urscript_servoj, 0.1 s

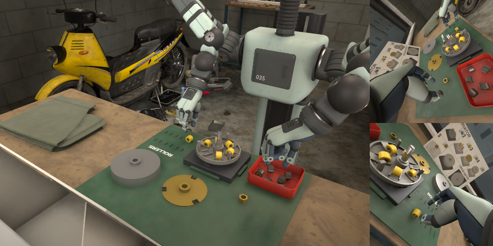R joints 140 24 50 127 56 10 6, 466 -121 63, 1 -2 -100, 100 0 1, 16, tips 13 20 104, 13 59 105, 5 37 62, -8 34 55. L joints 136 30 30 80 11 -48 -76, 577 183 128, 0 0 -100, -43 91 0, 14, tips 13 -21 105, 13 -58 106, 6 -36 62, -9 -34 55. Torso joints 630. Base. Camera 1122 312 519, -72 -49 -49, -57 82 1
servoj([2.4462, 0.4103, 0.8807, 2.2202, 0.9779, 0.1758, 0.1083]) # right
rq_move(205) # right
set_thumb([0.013, 0.020, 0.104]) # right
set_index([0.013, 0.059, 0.105]) # right
set_middle([0.005, 0.037, 0.062]) # right
set_ring([-0.008, 0.034, 0.055]) # right
servoj([2.3792, 0.5253, 0.5184, 1.4000, 0.1912, -0.8366, -1.3291]) # left
rq_move(211) # left
set_thumb([0.013, -0.021, 0.105]) # left
set_index([0.013, -0.058, 0.106]) # left
set_middle([0.006, -0.036, 0.062]) # left
set_ring([-0.009, -0.034, 0.055]) # left
set_torso([0.630])
set_base([0.000, 0.000, 0.0000])

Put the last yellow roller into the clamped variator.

servoj([2.4333, 0.4051, 0.8754, 2.2218, 0.9739, 0.1920, 0.1128]) # right
rq_move(206) # right
set_thumb([0.013, 0.019, 0.104]) # right
set_middle([0.005, 0.036, 0.062]) # right
set_middle([0.006, -0.037, 0.062]) # left
set_ring([-0.009, -0.033, 0.055]) # left
set_base([0.000, 0.000, 0.0003])
